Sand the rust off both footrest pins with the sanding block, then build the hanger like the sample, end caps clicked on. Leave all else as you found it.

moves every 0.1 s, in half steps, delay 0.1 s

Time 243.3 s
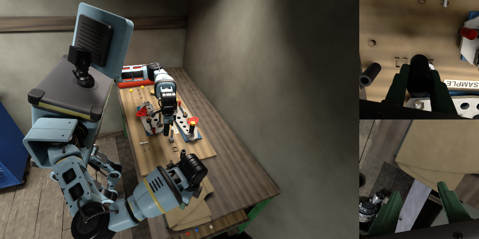C542 R522680332500600500545500589052e455646299 L498690440501600501482499598028e474639513

L468456593
L468458590
L470464586500500500500
L478480567
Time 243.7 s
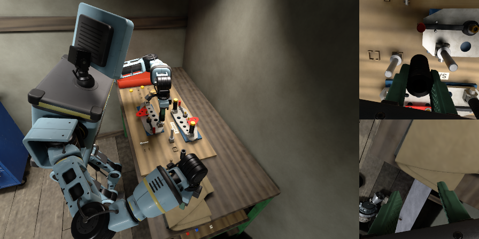C542 R522679332500600500545500589052e455646299 L491682457501600501481499598028e466635532

L486496544
L493502523
L497502510
L500500503
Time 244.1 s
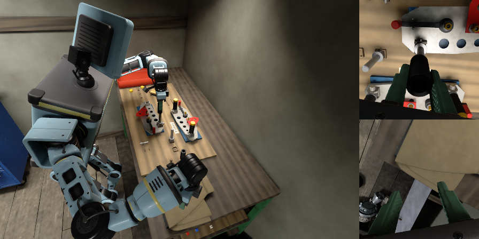C542 R522679332500600500545500589052e455646299 L487678470501600501481499598028e459635541

hold
hold
L501506502e498498501
L501514502e498500501
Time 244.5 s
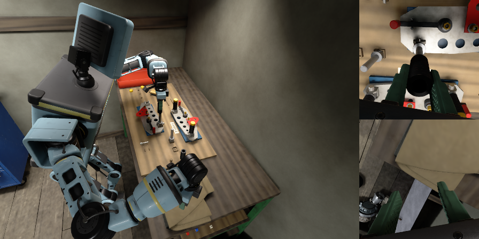C542 R522679332500600500545500589052e455646299 L487678471501600501481499598028e459636542

L503516500
L500516500
hold
L500504500
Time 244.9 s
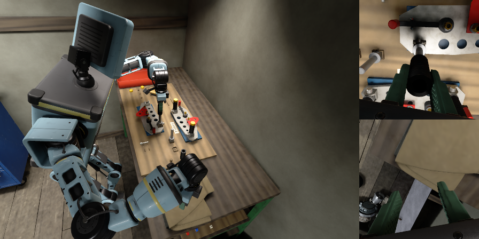C542 R522679332500600500545500589052e455646299 L487681471501600501481499598028e459636542

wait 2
L500512500
L500522500
L500536500
L498552501
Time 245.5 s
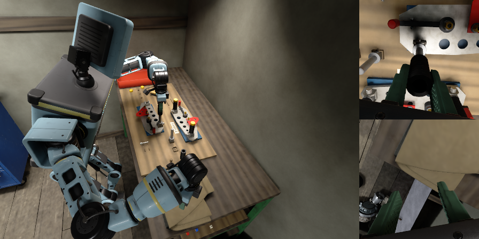C542 R522679332500600500545500589052e455646299 L487683471501600501481499598028e459637542

L498564501
L500568500
L499568498
L497562500
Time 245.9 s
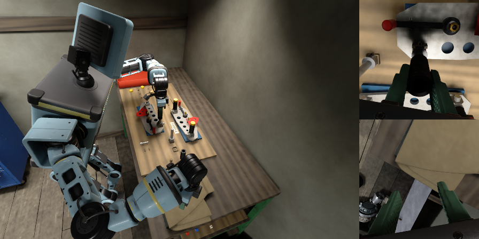C542 R522680332500600500545500589052e455646299 L487691471501600501481499598028e459642543

L498550501
L498538501
hold
L498528501
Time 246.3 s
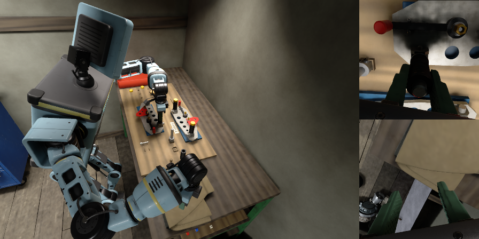C542 R522679332500600500545500589052e455646299 L487700471501600501482499598028e459646543

Le500504500
hold
hold
L498514501
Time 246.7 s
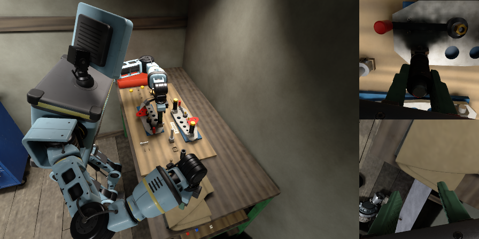C542 R521680332500600500545500589052e455646299 L487700471501600501481499598028e459645543

L498504501
L498502501
L497502500501500502514
hold
